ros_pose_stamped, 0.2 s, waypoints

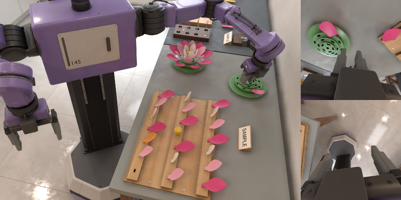R 421 -212 234, 0 0 -100, 0 -100 0, 94. L 292 576 113, -28 2 -96, -5 -100 0, 23. Base. Camera 956 -93 840, -66 25 -70, 35 94 1
right_pose: {position: {x: 0.4210, y: -0.2117, z: 0.2338}, orientation: {x: 1.000, y: 0.000, z: 0.000, w: 0.000}}
right_gripper: {position: 0.0940}
left_pose: {position: {x: 0.2917, y: 0.5763, z: 0.1134}, orientation: {x: -0.990, y: 0.024, z: 0.139, w: 0.006}}
left_gripper: {position: 0.0230}
base: {forward: 0.0000, left: 0.0000, turn_left: 0.000}

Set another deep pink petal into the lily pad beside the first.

right_pose: {position: {x: 0.4210, y: -0.2118, z: 0.2337}, orientation: {x: 1.000, y: 0.000, z: 0.000, w: 0.000}}
left_pose: {position: {x: 0.3200, y: 0.4963, z: 0.1147}, orientation: {x: -0.989, y: -0.091, z: 0.116, w: -0.010}}
